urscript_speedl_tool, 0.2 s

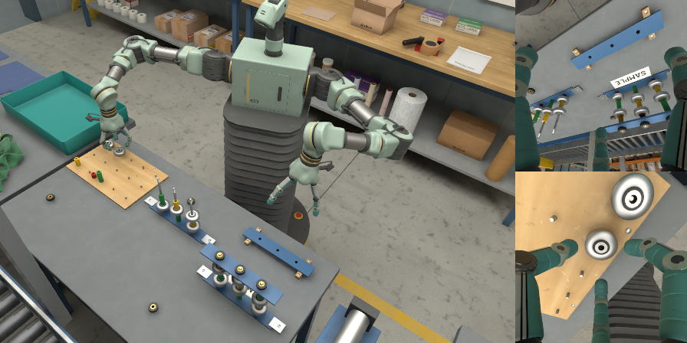R -525 1077 1225, 0 100 0, 60 0 80, 60, tips 0 -38 146, 33 19 146, -33 19 146. L 156 904 804, -19 98 -8, 80 11 -60, 142, tips 0 82 147, 71 -41 147, -71 -41 147. Base. Camera 1136, 3 70 71, 100 -5 0

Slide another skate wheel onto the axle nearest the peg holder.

speedl(in_tool([-0.002, 0.000, 0.103, 0.00, 0.00, 0.00]), a=5) # right
rq_move(155) # right
set_thumb([0.000, 0.020, 0.000]) # right
set_index([-0.015, -0.011, 0.000]) # right
set_middle([0.015, -0.011, 0.000]) # right
speedl(in_tool([0.000, 0.000, 0.000, 0.00, 0.00, 0.00]), a=5) # left
rq_move(0) # left
set_thumb([0.000, 0.000, 0.000]) # left
set_index([0.000, 0.000, 0.000]) # left
set_middle([0.000, 0.000, 0.000]) # left
set_base([0.000, 0.000, 0.00])
